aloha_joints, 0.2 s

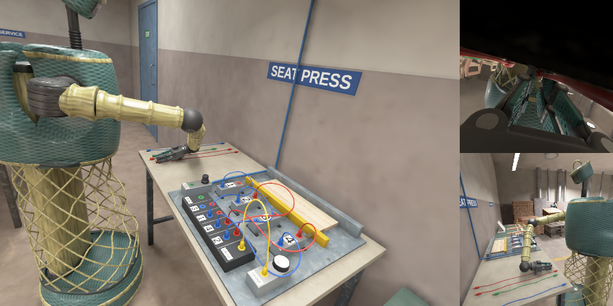R joints 84 -17 52 80 -25 -99 49, 338 234 29, -83 -50 -25, 52 -85 0, 14. Torso joints 718. Base. Camera 688 -1067 649, 6 92 -38, 99 -1 12
[1.463, -0.302, 0.915, 1.391, -0.436, -1.720, 0.855, 0.12, 0.718, 0.000, 0.000, 0.000]

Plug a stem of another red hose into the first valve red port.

[1.505, -0.287, 0.932, 1.429, -0.426, -1.705, 0.861, 0.00, 0.718, 0.000, 0.000, 0.000]
